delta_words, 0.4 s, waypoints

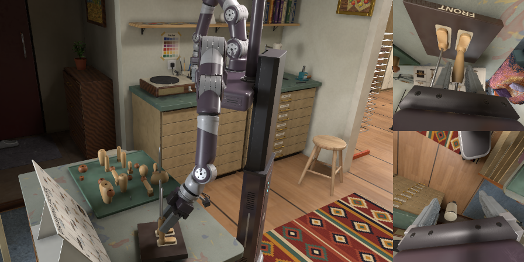R 26 440 1834, 0 100 0, -38 0 -92, 94. L -79 699 870, -57 81 -13, 23 1 -97, 34. Base. Camera 799, 2 39 92, 100 -4 0

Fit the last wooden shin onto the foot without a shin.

R right 0 tipaway 0 L right 9 up 6 away 2 tipaway 0 open 1 B500500500
